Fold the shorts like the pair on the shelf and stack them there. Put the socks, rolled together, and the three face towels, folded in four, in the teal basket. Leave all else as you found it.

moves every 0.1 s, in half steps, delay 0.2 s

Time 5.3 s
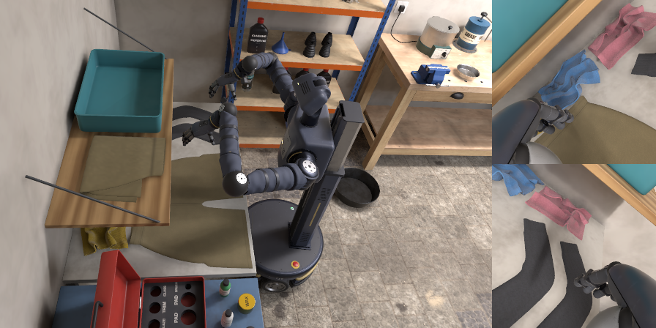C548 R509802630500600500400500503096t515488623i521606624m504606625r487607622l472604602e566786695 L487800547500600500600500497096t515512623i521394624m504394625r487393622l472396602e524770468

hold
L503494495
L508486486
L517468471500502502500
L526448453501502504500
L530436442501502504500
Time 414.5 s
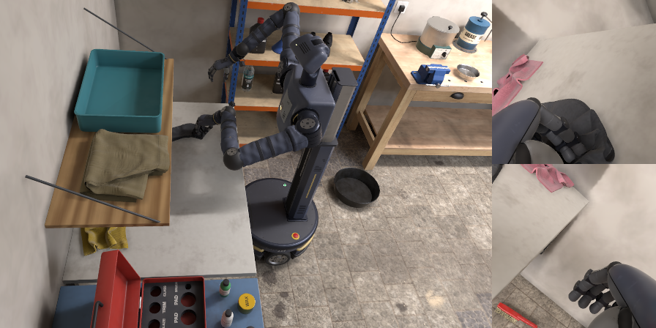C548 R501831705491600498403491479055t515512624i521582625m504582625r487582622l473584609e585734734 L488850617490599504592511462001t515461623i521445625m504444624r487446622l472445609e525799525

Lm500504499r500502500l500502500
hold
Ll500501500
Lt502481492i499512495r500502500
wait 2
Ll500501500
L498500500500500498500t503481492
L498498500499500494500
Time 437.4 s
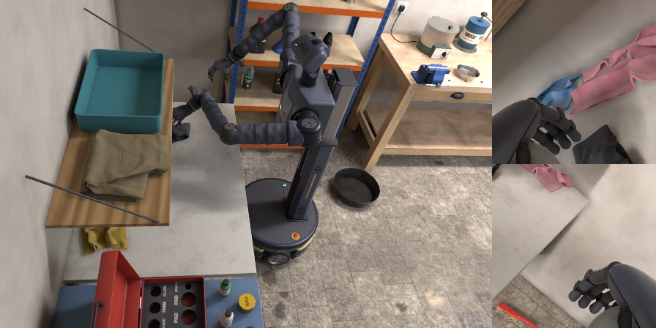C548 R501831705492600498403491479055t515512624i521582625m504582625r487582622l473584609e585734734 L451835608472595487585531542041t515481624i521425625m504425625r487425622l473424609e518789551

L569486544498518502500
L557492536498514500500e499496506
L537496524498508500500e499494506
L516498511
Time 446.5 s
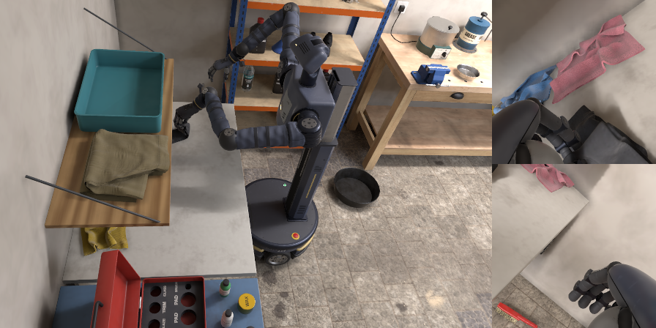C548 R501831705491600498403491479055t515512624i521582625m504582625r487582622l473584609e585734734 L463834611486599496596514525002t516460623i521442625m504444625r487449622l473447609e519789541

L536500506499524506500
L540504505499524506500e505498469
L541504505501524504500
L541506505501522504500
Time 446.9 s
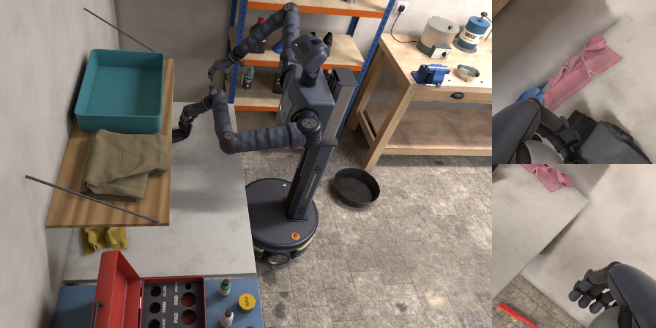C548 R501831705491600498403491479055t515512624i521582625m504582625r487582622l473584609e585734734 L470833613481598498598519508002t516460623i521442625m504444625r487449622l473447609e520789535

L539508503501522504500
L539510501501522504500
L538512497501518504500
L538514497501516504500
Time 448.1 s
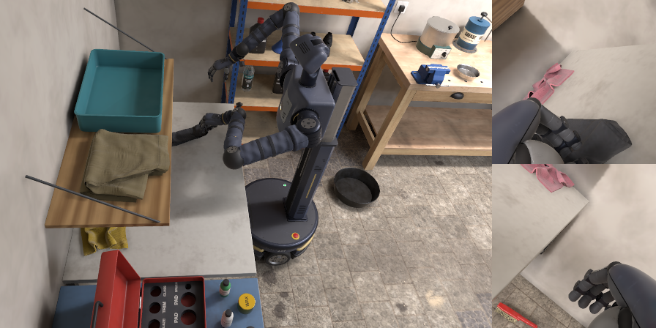C548 R501831705491600498403491479055t515512624i521582625m504582625r487582622l473584609e585734733 L494842613473596508592528472002t517460623i521442626m504444625r487450622l473447609e525795520

L532518498500508502500
L524512498
L514508498
hold
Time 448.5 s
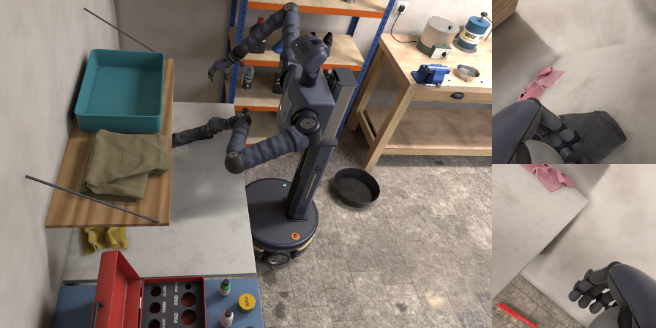C548 R501831705491600498403491479055t515512624i521582625m504582625r487582622l473584609e585734734 L501846612472595511589530467002t517460623i521442626m504444625r487450622l473447609e527799518

hold
hold
Lt500486494i500510496m500503498r500497500l499497501
L502498500497500496500t499501499i500499499m500494500r500492500l499489501e494488503
L504496499497500492500t498515501i500488500m500486500r500481500l500481501
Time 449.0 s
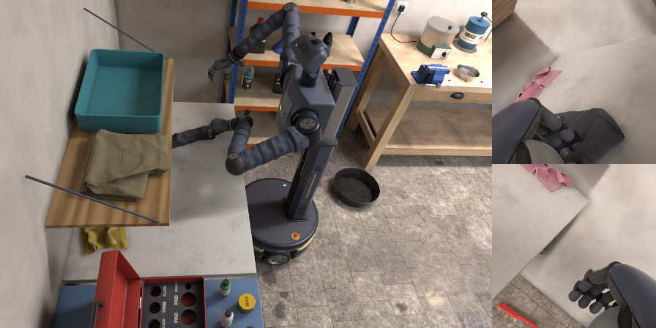C548 R501831705491600498403491479055t515512624i521582625m504582625r487582622l473584609e585734734 L502847612472595511589530467002t517460623i521442626m504444625r487449622l472446609e527799518

L504496499497500492500t498518502i500486500m501485501r501484500l500486500
L506498499497500492500t498518501i500487500m500488500r501490499l501492500
L506496497497502492500t499508500i500494500m500495500r500493500l501494499
L508496497497502492500i500499500
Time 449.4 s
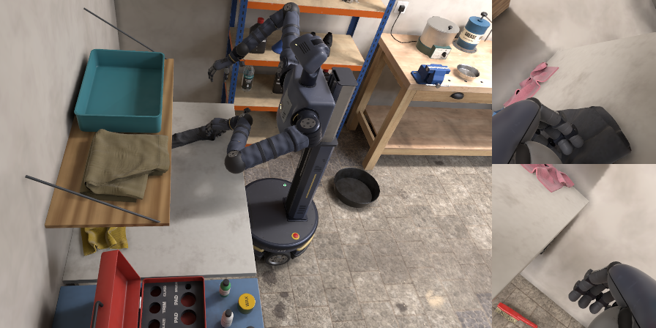C548 R501831705491600498403491479055t515512624i521582625m504582625r487582622l473584609e585734734 L503847612477597508591524466032t515476624i521429625m504429625r488432622l472430610e526797519

L509498496496500491500
L513498496496500489500r500499500l500499500
L517498493496500489500
L519500493496500491500
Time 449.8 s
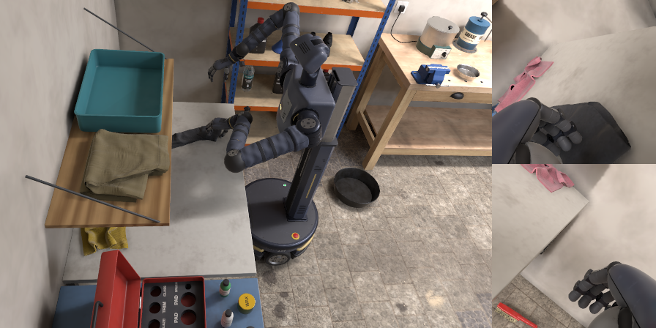C548 R501831705491600498403491479055t515512624i521582625m504582625r487582622l473584609e585734734 L505846611484599506592517465036t515479624i521428625m504428625r487427622l473425609e526795519

L519500493496498491500
L517498493496500489500
L515498495496500489500
L509496496496500491500
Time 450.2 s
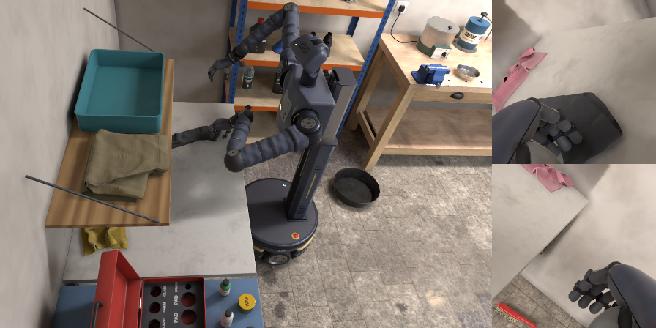C548 R501831705491600498403491479055t515512624i521582625m504582625r487582622l473584609e585734734 L509846609492600503593509465036t515479624i521428625m504428625r488427622l473425609e526794518

L504486497497500492500
L500474500497500492500e491472504
L496462503
L489456504
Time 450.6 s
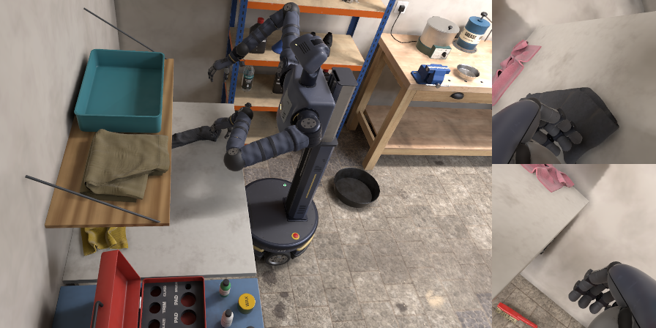C548 R501831705491600498403491479055t515512624i521582625m504582625r487582622l473584609e585734734 L511842609498600500594502465036t515479624i521428625m504428625r488427622l473425609e525791519

L474456511501500506500
L460462515504500511500
L464472513504500513500
L473482509504500509500
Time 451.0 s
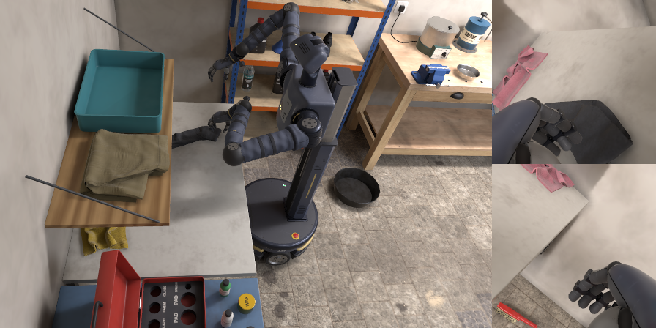C548 R501831705491600498403491479055t515512624i521582625m504582625r487582622l473584609e585734734 L506834611495600501593506465036t515479624i521428625m504428625r488427622l473425609e523786520

L487492504503500506500
hold
hold
L500500500
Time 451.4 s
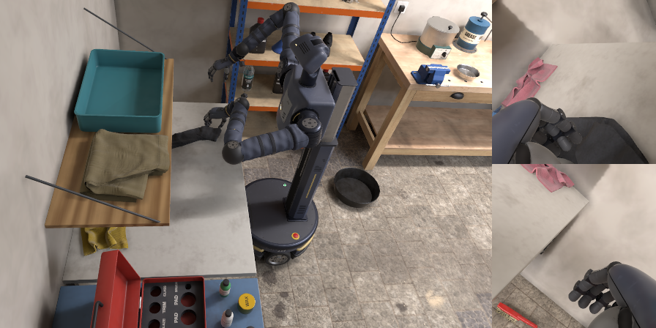C548 R501831705491600498403491479055t515512624i521582625m504582625r487582622l473584609e585734734 L502832612490599503593511465036t515479624i521428625m504428625r488427622l473425609e523786520

L498500500t500504500i500496500m500496500r500496500l500496500
L490504502500498498500
L480508504499496496500
L464516504499492492500
L450524507496488489500e492500524
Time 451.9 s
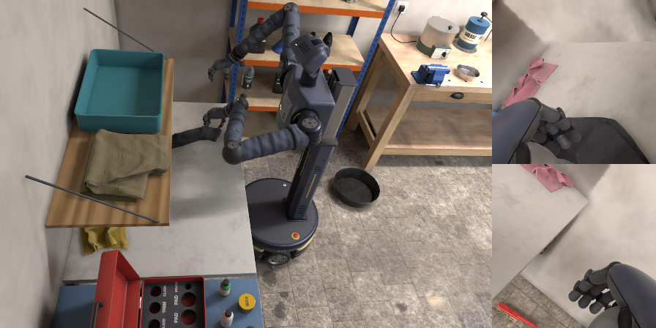C548 R501831705491600498403491479055t515512624i521582625m504582625r487582622l473584609e585734734 L500833612491600503594509466043t514483624i521424625m504424625r488424622l473421609e523786521

L449526509496488489500e492502524
L455526508498490490500e494504523
L465524506499492492500
L472524503499492494500
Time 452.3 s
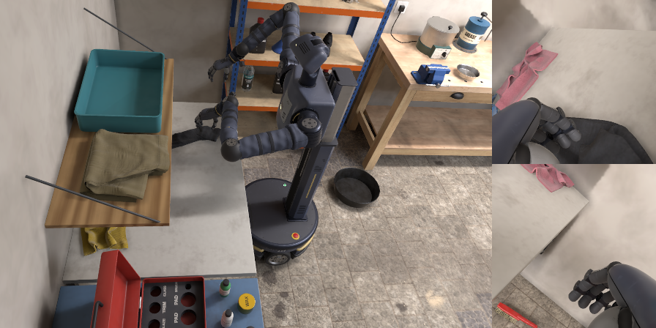C548 R501831705491600498403491479055t515512624i521582625m504582625r487582622l473584609e585734734 L490838614499600500597501474044t514483624i521424625m504424625r488423622l473421609e521787526

L480524504499494496500
L484524503499494496500
L486522502499496496500
L490520502500498498500
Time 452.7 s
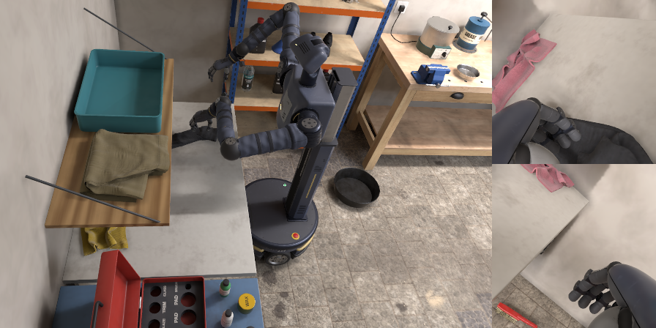C548 R501831705491600498403491479055t515512624i521582625m504582625r487582622l473584609e585734734 L485844615504600499598496479044t514483624i521424625m504424625r488423622l473421609e521789529

L496518501500498498500
L500518500
L500516500
L500514500
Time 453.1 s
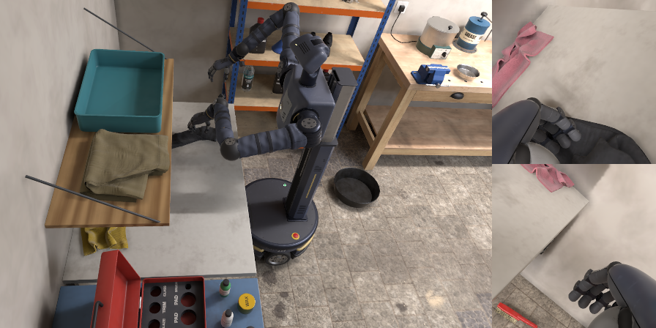C548 R501831705491600498403491479055t515512624i521582625m504582625r487582622l473584609e585734734 L484848615506600499598494481044t514483624i521424625m504424625r488423622l473421609e521791531

L500510500
L500506500500500498500
hold
Lt501500501
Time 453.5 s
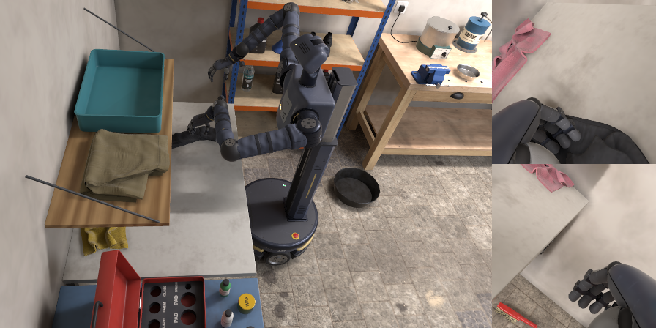C548 R501831705491600498403491479055t515512624i521582625m504582625r487582622l473584609e585734734 L484850615506600499598494481044t514483624i521424625m504424625r488423622l473421609e521793531

hold
Lt501499501
hold
Lt500495500i500504500m500504500r500505500l500503500
L502500500t500487499i500512500m500511500r500512500l500511500
L506500497t500486499i500512500m500511500r500512500l500511500
L506500497i500511500m500511500r500506500l500511500
